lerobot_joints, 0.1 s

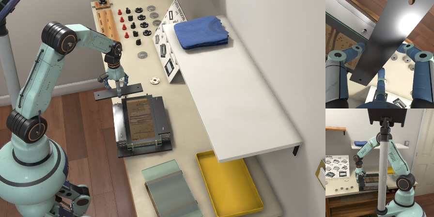R joints -39 28 103 -11 47 -44, 373 294 125, 0 -7 -100, -1 100 -7, 71, tips 0 -41 149, 37 25 148, -37 26 148. Torso joints 284. Base. Camera 296 -1136 1491, 14 67 -73, 97 -24 -3
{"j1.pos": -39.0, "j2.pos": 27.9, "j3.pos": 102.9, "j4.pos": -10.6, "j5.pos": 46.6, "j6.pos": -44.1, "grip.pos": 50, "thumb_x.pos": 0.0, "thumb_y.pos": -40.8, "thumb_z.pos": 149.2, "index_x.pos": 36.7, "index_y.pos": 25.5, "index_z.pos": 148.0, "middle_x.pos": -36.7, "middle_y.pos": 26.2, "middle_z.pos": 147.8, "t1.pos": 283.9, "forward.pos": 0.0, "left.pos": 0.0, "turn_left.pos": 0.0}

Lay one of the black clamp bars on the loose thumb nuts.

{"j1.pos": -41.5, "j2.pos": 32.7, "j3.pos": 94.1, "j4.pos": -8.2, "j5.pos": 51.2, "j6.pos": -19.3, "grip.pos": 39, "thumb_x.pos": 0.0, "thumb_y.pos": -21.3, "thumb_z.pos": 144.9, "index_x.pos": 33.1, "index_y.pos": 14.7, "index_z.pos": 147.0, "middle_x.pos": -33.4, "middle_y.pos": 15.8, "middle_z.pos": 146.8, "t1.pos": 284.0, "forward.pos": 0.0, "left.pos": 0.0, "turn_left.pos": 0.0}
